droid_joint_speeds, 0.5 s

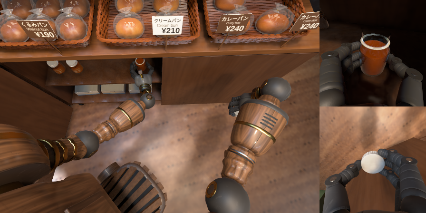R joints 53 -18 38 -11 -92 -105, 692 -38 552, 0 0 -100, -49 87 0, 42, tips 0 -30 144, 23 19 146, 0 30 146, -23 19 146. L joints 7 5 61 94 54 20, 562 484 421, 50 84 -20, 86 -51 0, 52, tips 0 37 145, 23 -32 147, 0 -33 147, -23 -33 147. Torso joints 469. Camera 311 55 1254, 19 21 -96, 74 -68 0

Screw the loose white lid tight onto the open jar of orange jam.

[-0.03, 0.00, 0.05, 0.00, -0.01, -1.04, 0.78, 0.000, 0.000, 0.000, 0.000, 0.000, 0.000, 0.000, 0.000, 0.000, 0.000, 0.000, 0.000, -0.22, -0.04, 0.37, 0.04, -0.10, -0.18, 0.72, 0.000, -0.024, -0.013, 0.000, 0.019, -0.006, 0.000, 0.017, -0.005, 0.000, 0.014, -0.005, 0.000]
